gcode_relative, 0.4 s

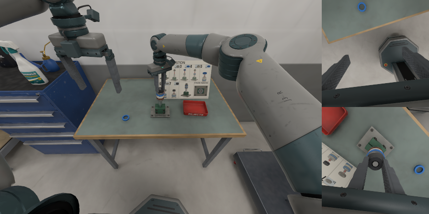R 707 101 994, 0 0 -100, -67 75 0, 32. L 442 279 1176, 0 0 -100, 0 -100 0, 128. Base. Head 8 45. Camera 137 15 1418, 70 10 -71, 14 -99 0

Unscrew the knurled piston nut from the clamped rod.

T1 G91 G1 X-0.4 Y-0.4 Z0.1 A0.1 B-0.3 C44.3 S20.3
